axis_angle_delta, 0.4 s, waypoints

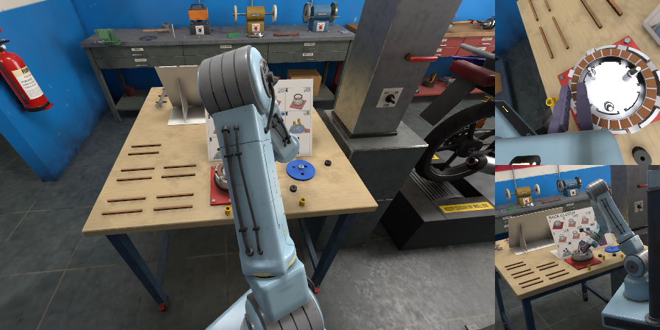R 446 -176 89, 53 55 -64, 64 -76 -13, 10. Head -40 42. Camera 4 131 611, 57 -48 -67, -64 -76 0

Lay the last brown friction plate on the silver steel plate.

position: 0.0 0.0 -0.6; rotation: -0.89 -0.43 -0.15 0.1; gripper: 0.7
head: 0.2 0.0
